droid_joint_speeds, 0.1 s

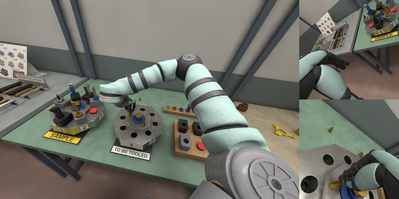R joints 110 55 -102 107 -139 120 -77, 498 -213 976, 0 0 -100, 30 -95 0, 0, tips 12 40 103, 20 41 105, 5 44 106. L joints 141 127 -77 140 153 -118 86, 269 331 1201, 0 0 -100, -100 0 0, 81, tips 13 10 103, 18 -89 104, 3 -90 105. Torso joints 229. Base. Head -36 31. Camera 138 -50 1367, 62 -50 -61, -58 -81 8

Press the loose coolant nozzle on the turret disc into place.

[0.07, 0.00, 0.00, 0.03, 0.02, 0.05, -0.02, 1.00, -0.004, -0.035, 0.003, 0.010, 0.037, 0.010, 0.001, 0.033, 0.006, 0.01, 0.06, 0.02, 0.01, 0.04, -0.03, -0.02, 0.00, 0.000, 0.000, 0.000, 0.000, 0.000, 0.000, 0.000, 0.000, 0.000, 0.001, 0.000, 0.000, 0.00, 0.00, 0.00]
